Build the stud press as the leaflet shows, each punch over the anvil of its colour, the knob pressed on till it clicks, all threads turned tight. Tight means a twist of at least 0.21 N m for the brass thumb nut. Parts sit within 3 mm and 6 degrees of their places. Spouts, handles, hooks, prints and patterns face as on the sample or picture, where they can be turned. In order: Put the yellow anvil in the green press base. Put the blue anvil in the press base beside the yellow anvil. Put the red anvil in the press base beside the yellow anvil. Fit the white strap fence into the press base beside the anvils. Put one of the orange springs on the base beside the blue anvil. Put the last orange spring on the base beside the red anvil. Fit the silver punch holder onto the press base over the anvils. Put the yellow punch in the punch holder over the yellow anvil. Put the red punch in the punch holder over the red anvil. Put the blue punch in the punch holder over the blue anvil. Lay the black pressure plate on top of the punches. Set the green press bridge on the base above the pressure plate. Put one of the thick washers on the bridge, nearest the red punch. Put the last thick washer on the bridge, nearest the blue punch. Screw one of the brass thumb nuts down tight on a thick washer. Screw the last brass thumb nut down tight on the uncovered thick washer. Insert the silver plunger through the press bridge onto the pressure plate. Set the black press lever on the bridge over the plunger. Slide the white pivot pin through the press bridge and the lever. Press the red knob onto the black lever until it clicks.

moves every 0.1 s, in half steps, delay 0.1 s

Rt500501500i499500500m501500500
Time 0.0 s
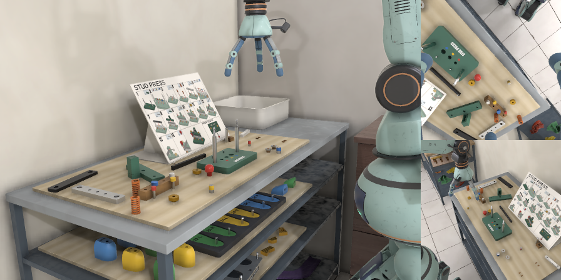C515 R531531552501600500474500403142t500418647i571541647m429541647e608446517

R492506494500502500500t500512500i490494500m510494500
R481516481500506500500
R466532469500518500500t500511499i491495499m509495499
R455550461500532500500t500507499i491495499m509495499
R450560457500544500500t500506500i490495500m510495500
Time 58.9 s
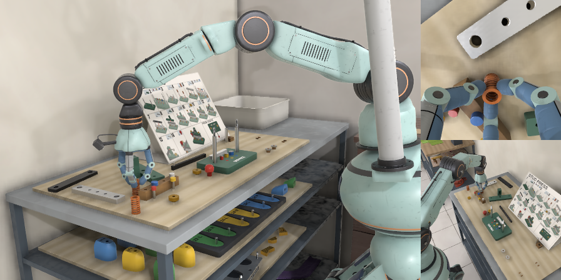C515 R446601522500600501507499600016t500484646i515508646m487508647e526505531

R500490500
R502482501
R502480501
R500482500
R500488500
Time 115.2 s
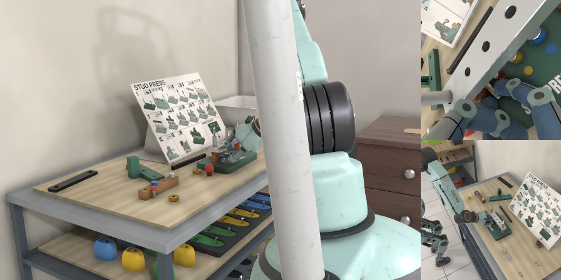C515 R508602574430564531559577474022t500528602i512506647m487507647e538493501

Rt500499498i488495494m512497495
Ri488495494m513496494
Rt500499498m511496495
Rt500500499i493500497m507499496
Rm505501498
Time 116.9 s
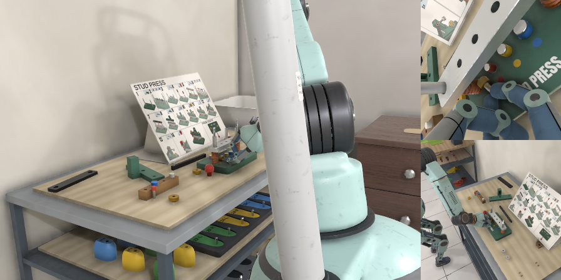C515 R512602572430564531559577474015t500529601i507504645m492505644e540493500

hold
R505500498
R509500496
R511500497
R509500496
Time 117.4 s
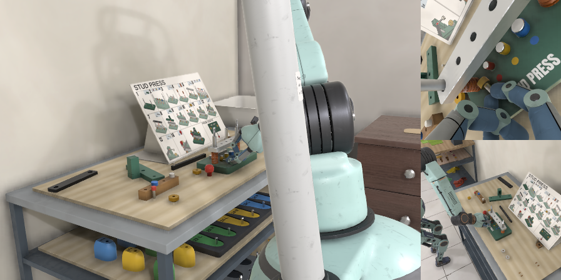C515 R513602572430564531559576473015t500529601i507504645m492505644e541493500

R505500498
hold
hold
hold
Rt500500501i505503500m495503500
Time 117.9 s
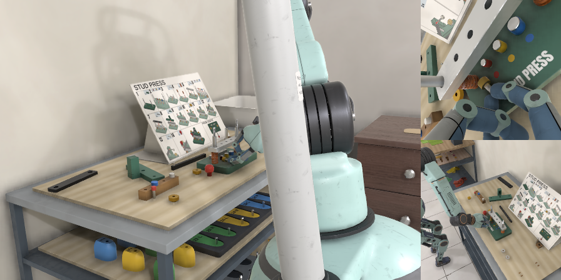C515 R514602571430564531559576473015t500528601i507504645m492505644e542493500

hold
Rt500499498i505503500
Rt500499498i505503499m495503499
Rt500499498i505503499m495503499
Ri506504500m495503499
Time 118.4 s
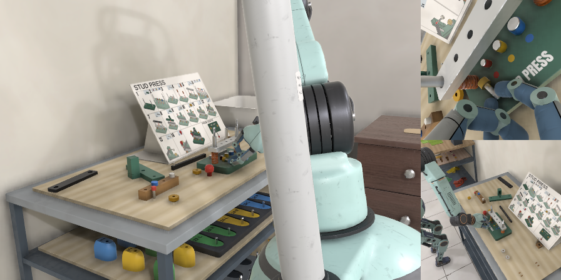C515 R514602572430564531559576473024t500528599i514508643m486508643e542493500

Ri508505502m494503500
Ri509506503m493505501
Rt500500501i510507504m491506503
Ri510509504m490508504
Rt500501502i510510504
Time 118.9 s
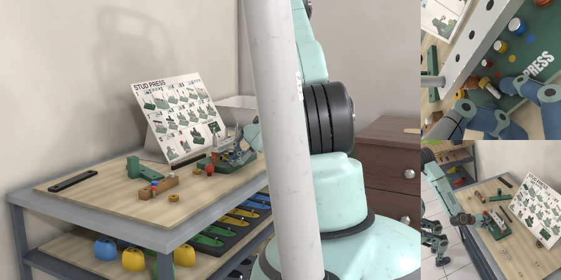C515 R514601572430564531559577474034t500528600i521510645m479511643e542492500

Rt500501502i508511503m494507503
Ri505511503m497507503
R492502503500498500500
R486498506500496500500
R478500507498496499500
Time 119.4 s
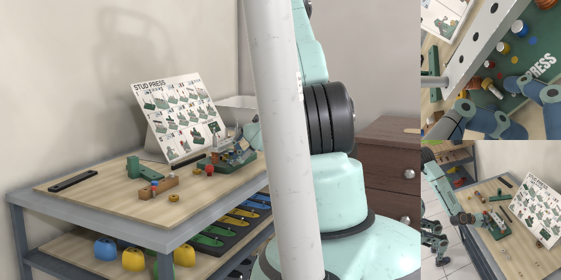C515 R513600572430564530559576475040t500529602i523516647m477516646e541492500

R476504508498496499500i496495498m504496498
R480510508500496500500i493491496m507492496
R486512506i492488495m508489495
R492506503500498500500i496495498m504494498
R497500501i501502501m500500501
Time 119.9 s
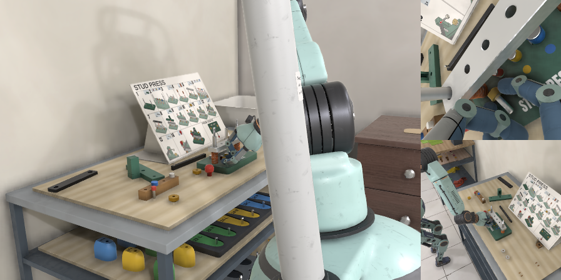C515 R509602574429565528560576476027t500529602i516506643m484507642e539494501

Ri503505503m498504503
Rm498504503
Ri498500502m506498501
Ri494498501m506498501
Ri494499501m506499501
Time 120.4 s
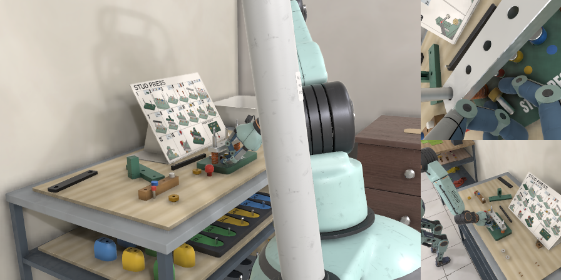C515 R509602574429565528560576476027t500529602i517508646m486508645e539494501

Ri493500500m506498500
Ri492501500m506498500
Ri491501499m507497499
hold
Rm508498498
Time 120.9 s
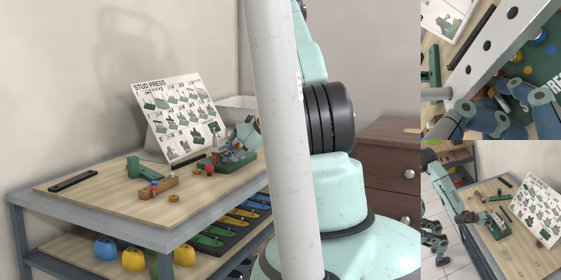C515 R509601574429565528560576476024t500529602i514507648m487506648e539494501

hold
hold
hold
hold
R504496497
R510490494
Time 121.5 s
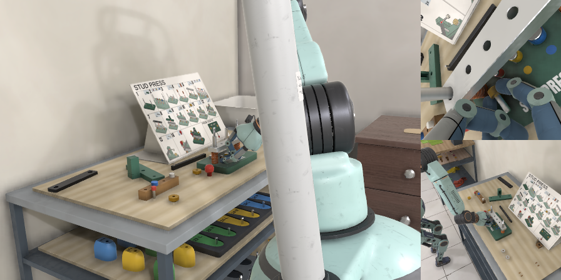C515 R509601573429565528560576476024t500529602i514508648m487506648e539493501

R514488491
R511490492
R506494496
R503496499
hold
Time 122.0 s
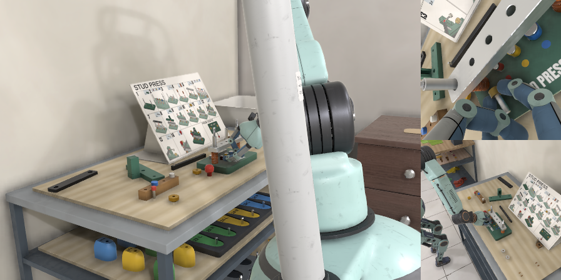C515 R511599572429565528560576476024t500529602i514509649m487506648e540491499

hold
R494492486501498498500
R490484468503494499500
R481482445504486502500
R475488431504480502500
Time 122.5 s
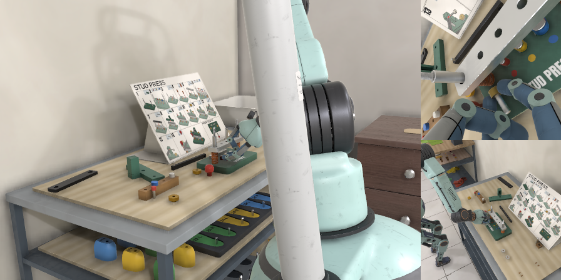C515 R509596565428564525561577481024t500528602i514509649m487506648e539487496

R471496420506474501500
R471502416508470502500
R470510415509470505500
R470518417509472505500
R473526425508476506500
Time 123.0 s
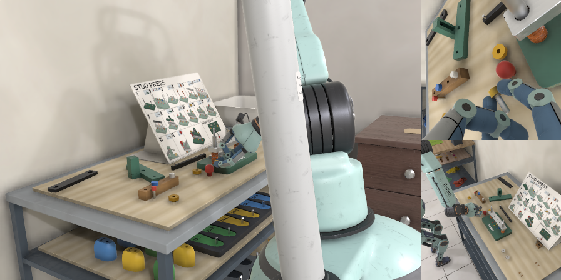C515 R501597544422561513562578501024t500529602i514509649m487506648e536483493

R477534434506480505500
R486536457504486502500
R493532478502492501500
R496518494
R500506500
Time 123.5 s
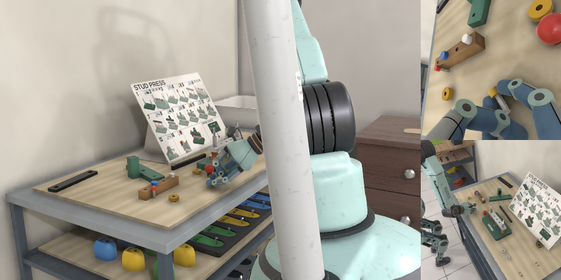C515 R497605532419559505559580512024t500529602i514509649m487506648e535487497

hold
R500500500
R500500500499500502500
R502502501497502505500
R502506501497504510500
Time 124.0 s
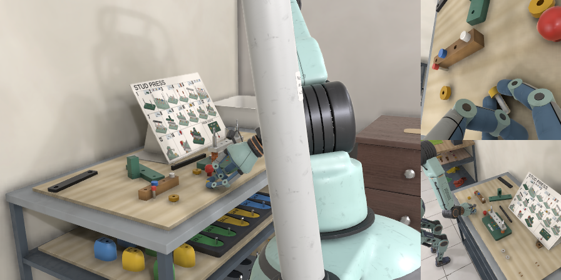C515 R497605532418556505557582511024t500529602i514509649m487506648e535488497

R502508501496504512500
R502506501496502512500
hold
R502502501499502502500
hold
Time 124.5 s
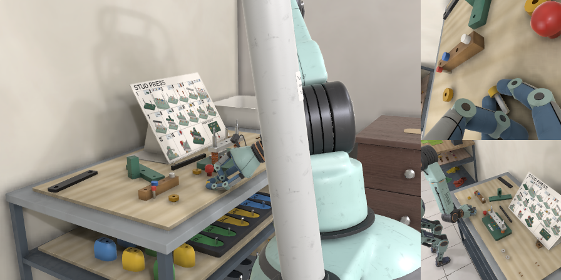C515 R497606532414551505551585508024t500529602i514509649m487505648e537492500

R500500500500500500500
Ri502501500m494503500
Ri504502500m495503499
Ri505503500m495503499
Ri503502500m494505500
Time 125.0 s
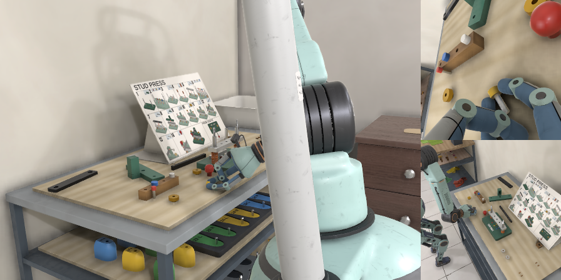C515 R497606532414551505551585508028t500529602i517510648m484505646e537492500

R500502500i500501501m493507502
Ri498500501m492508504
Ri496499501m495508503
Ri495499500m498508502
Rm500508502
Ri500500499m502508502
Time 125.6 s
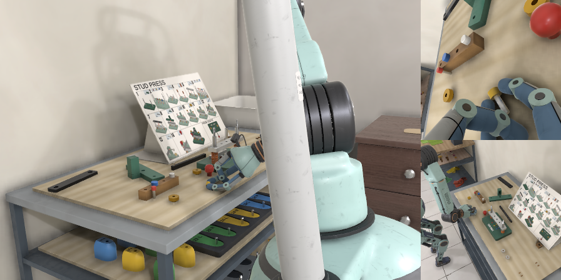C515 R497606532414551505552585508028t500529602i514510649m482506647e537492500

Rm504508502
Ri502500500m503509502
Ri502500500
Rm500510501
Rm499511501
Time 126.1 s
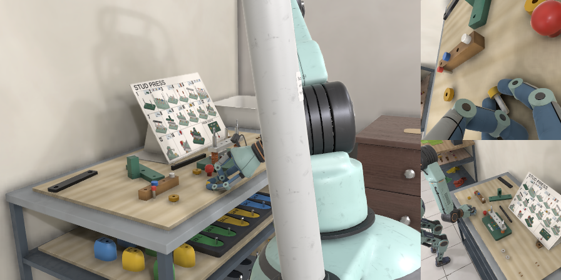C515 R497606532414551505551585508027t500528602i515510649m484507649e538492500

Rm497511500
Rm498511500
R499500502499502497500m497511500
R498492499496506494500m496511501
R498488499495508488500m495510503
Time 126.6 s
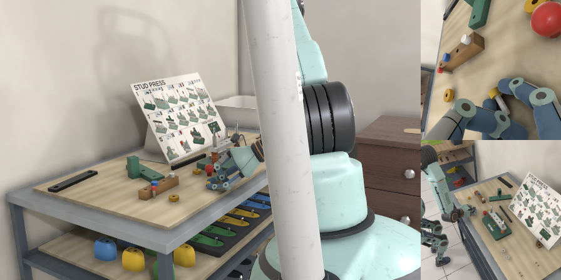C515 R497606532415552506553585506029t500529602i516510649m483510647e537490498

R496490498493512483500m496503502
R494492499490514479500m498494501
R494494499490516479500m501488500
R495496502491514478500i501501499m502494499
R493496501492510476500m503500498
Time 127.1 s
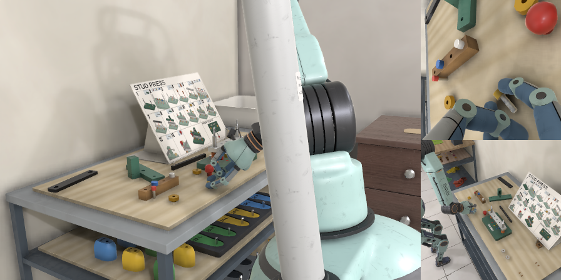C515 R496604532428568511568573491030t500529602i516510648m480507649e531480491

R496496500493506474500i502501498m501504498
R496496500494502472500m500503499
R496496500494500472500
R496496500495500470500
R495498502495500470500
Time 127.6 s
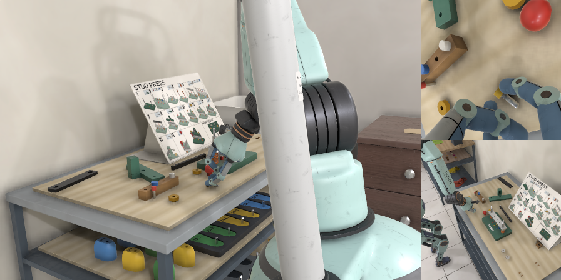C515 R496603532448585508584553485031t500529602i518511646m482510647e523473483

R495498502497500471500
R495498502496500473500
R496498500494500472500
R496500503495500470500
R495500502497500471500
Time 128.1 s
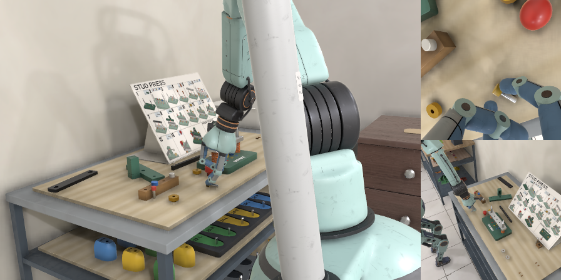C515 R495603532470595504594530484031t500529602i518511646m482510647e516471479

R496500500496500473500
R496500500495500470500
R496502500495500470500
R496502500496500473500
R497502501496502473500
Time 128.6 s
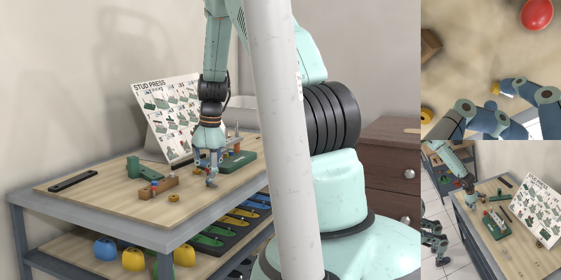C515 R494603533498600500599502484031t500529602i518511646m482510647e509473478

R497502501495502470500
R497504501495500470500
R496504500497500471500
R496504500497500471500
R496502500495500470500
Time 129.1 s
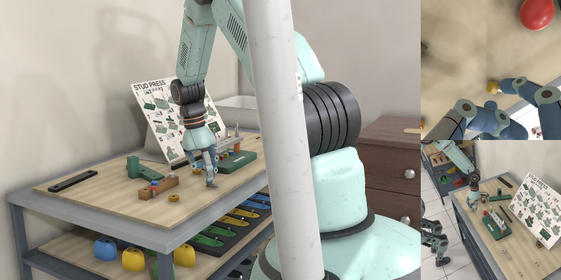C515 R494604533525597496595475484031t500529602i518511646m482510647e502479480

R496504503494500472500
R496504503496500473500
R497504501497500476500
R498504499498500479500
R496506498497500480500
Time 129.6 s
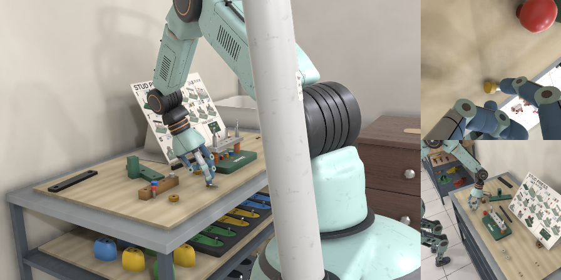C515 R494605533546589492587454485031t500528602i518511646m482510647e494488483

R497504501497500480500
R497502501497500483500
hold
hold
hold
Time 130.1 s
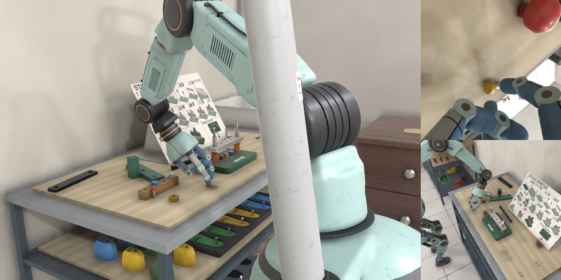C515 R494605533557582490580442486031t500529602i518511646m482510647e491493484

hold
R497510501500502500500
R497516501500504500500
R497518501
R500516500
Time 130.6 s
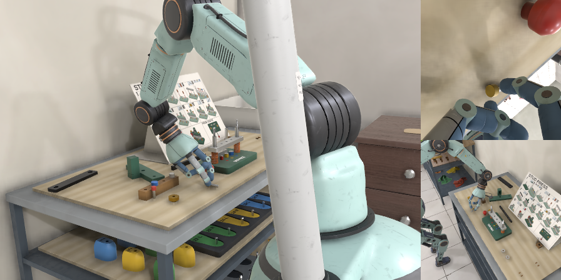C515 R493607533557582489580442485031t500529602i518511646m482510647e490495486

R500512500
Rm500500499
Rm500499499
Ri501499500m500498499
Ri495496501m504496501
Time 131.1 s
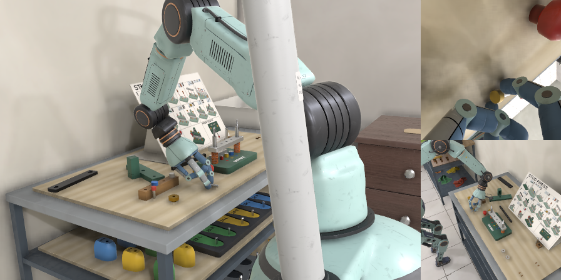C515 R493609533557582489580442485031t500529602i517511646m481512646e490496486

Ri494495500m506495500
Rm506495499
Ri497496499m504496499
R500504500499500502500i499497499m501497499
Ri500497500m499497500
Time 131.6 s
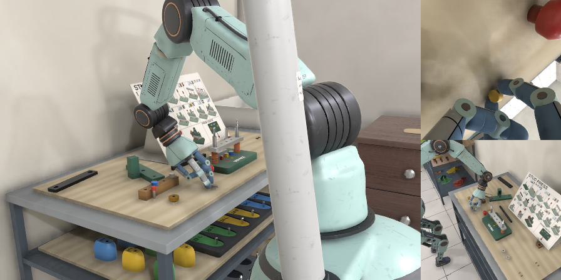C515 R493609533557582489580442485027t500529602i515510648m485510647e490496486

Ri501497500
hold
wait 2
R500494500
R500484500
R502478501
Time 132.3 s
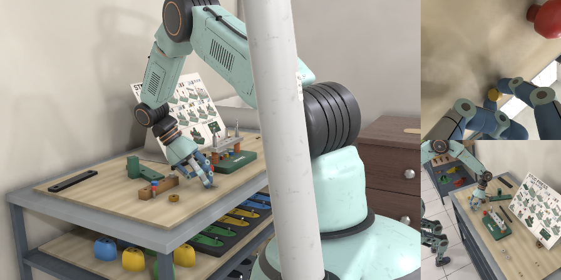C515 R493607533556582489580443485027t500528602i516507648m483507647e490495485

R500480500
R500488500
hold
hold
hold
R501508498
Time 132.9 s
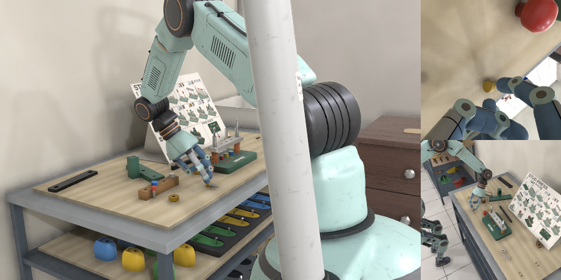C515 R493604533556582489581443485027t500529602i516507647m483507647e491493485

R503514499
R503516499
R500514500
R500508500
hold
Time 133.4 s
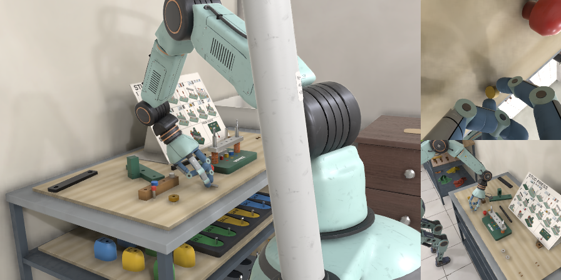C515 R494608533556582489580443485027t500529602i516507647m483507647e490495485

R500500500
hold
Ri493498500m506499500
Ri488496494m511496495
Ri488495494m512495494
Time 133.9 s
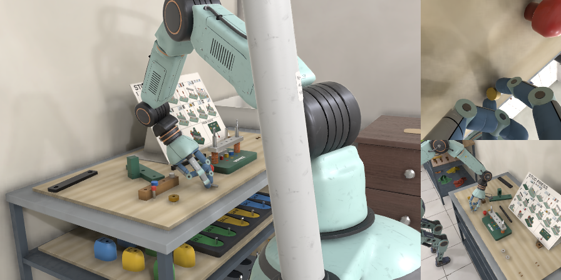C515 R494608533556582489580443485022t500529602i513505647m486506647e490495485

Ri488496494m512496494
Ri486498494m514498494
Ri485500494m515501494
hold
Rt500499498m515500493
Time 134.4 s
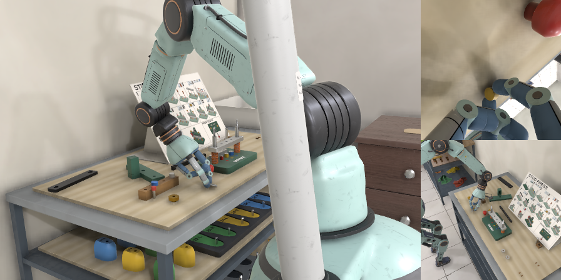C515 R494608533556582489580443485021t500528602i512504646m487506646e490495485

Rm514498493
hold
hold
R500492500
R500482500
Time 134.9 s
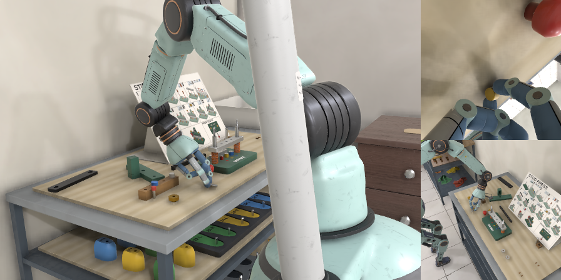C515 R494606533556582489580443485021t500528600i512504646m487506646e490494485

R500478500
R500482500
R500490500
hold
hold
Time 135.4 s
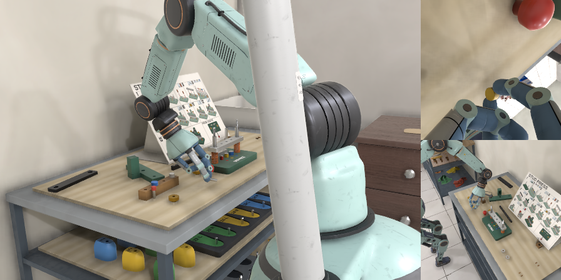C515 R494603533556582489581443485021t500527600i512504646m487506646e491492484

hold
R505480507
R513460518
R523446539
R533444555498502504500
R534452556490508520500
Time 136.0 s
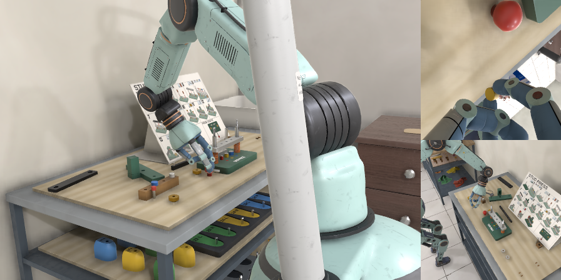C515 R498593541555583488581444484021t500528600i512504646m487506646e496489485

R530466547483516538500
R527474539482520547500
R521480533489520548500
R519484528495520549500
R520486526501522550500
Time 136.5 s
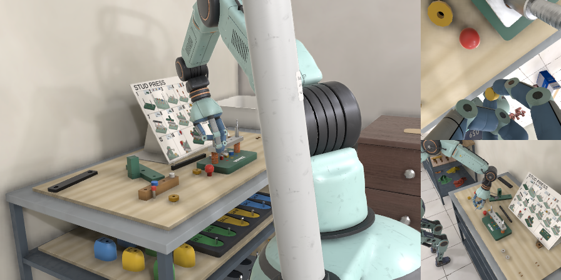C515 R504586550514595472594478474021t500528600i512504646m487506646e512487492

R520486526506524550500
R519488525511526548500
R519488525517528545500
R518488523522530540500
R516490522526532538500
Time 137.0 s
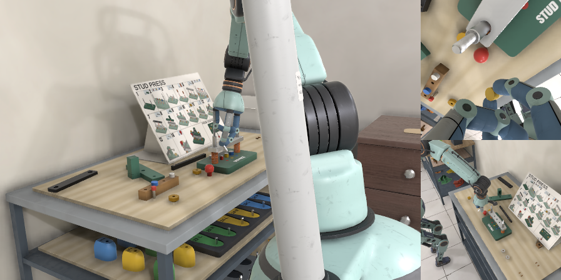C515 R508583558466593487584524452021t500528600i512504646m487506646e527480490

R515490523528534533500
R514490525531538527500
R514492525532540521500
R513492527532542516500
R511490531532544512500
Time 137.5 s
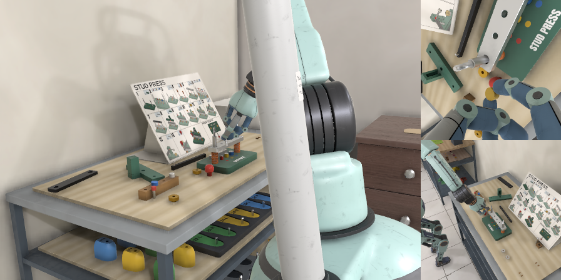C515 R511580566449581529555557439021t500528600i512504646m487506646e532471483

R510492537530546507500
R509494543526544502500
R505500561516532499500
R498508573507516499500
R489516564
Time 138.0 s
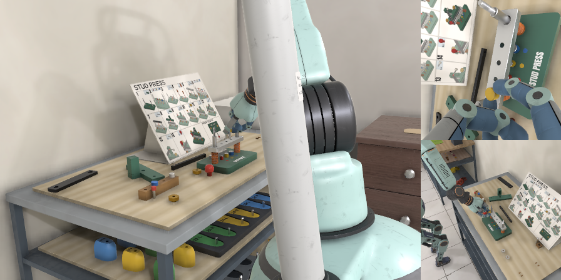C515 R514580581462572558534570437021t500528600i512504646m487506646e530472483

R482518540
R485510517
R494502504
hold
hold
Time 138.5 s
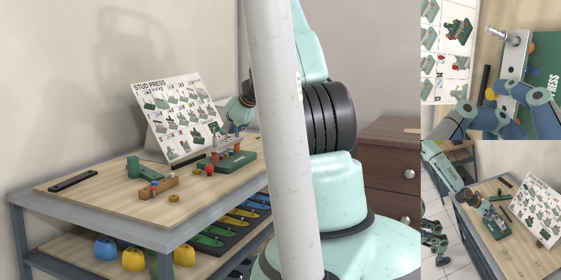C515 R512582586462571559534570437021t500528600i512504646m487506646e529476487

R500504500504500497500
R500508500505500496500
hold
hold
hold
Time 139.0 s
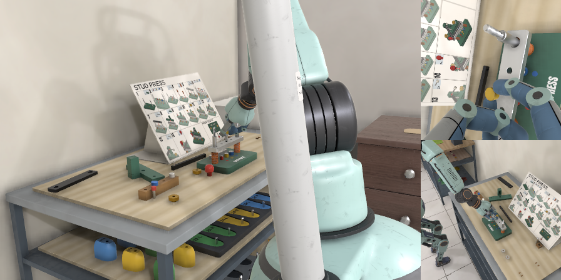C515 R512583586463571560535570438021t500528600i512504646m487506646e528476487

R500504500
R500510500
R500516500
R501520498
R501518498
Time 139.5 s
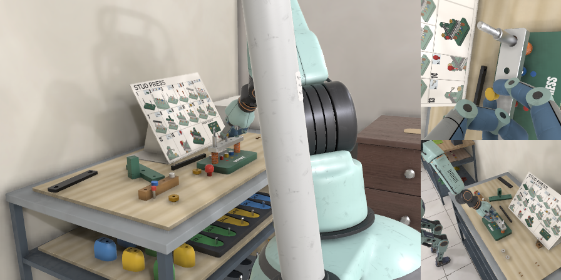C515 R512586586463571560535571438021t500528600i512504646m487506646e528478489

R500514500
R500508500
hold
hold
R500500500
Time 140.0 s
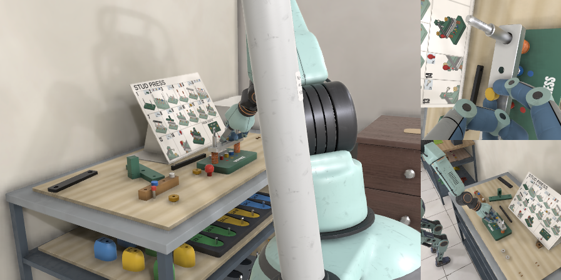C515 R512588586463571560535571438021t500528600i512504646m487506646e528479490

Rt500500501i505503500m496502500
Rm495503500
Ri505503499m495503499
Rt500500498i505503499m494503499
Ri505503500m496503500
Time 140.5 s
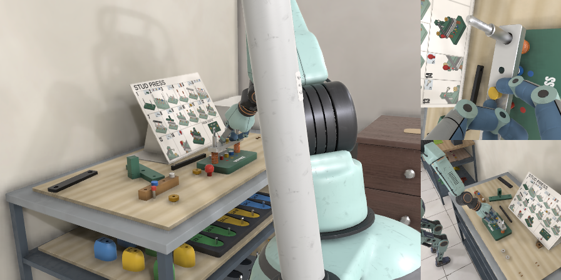C515 R512588586463571560535571438029t500528600i518507645m482509645e528479490

Ri503502501m499501501
Ri500500502m504499501
Ri496498501m506498501
Rt500500501i494498501m506498501
Ri494499501
